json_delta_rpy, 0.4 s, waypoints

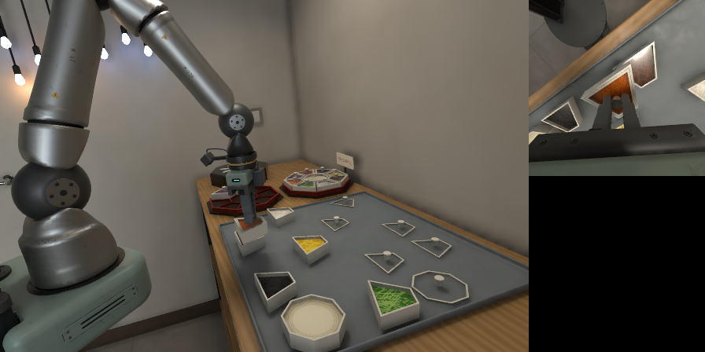R 338 -200 933, 0 0 -100, 95 32 0, 14. Camera -183 -610 1208, 80 54 -26, 53 -84 -12

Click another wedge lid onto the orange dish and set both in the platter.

{"arm": {"position": {"x": 102.5, "y": 129.9, "z": 0.6}, "rotation": {"roll": 0.2, "pitch": -0.1, "yaw": 0.0}, "grip": 0.00}}
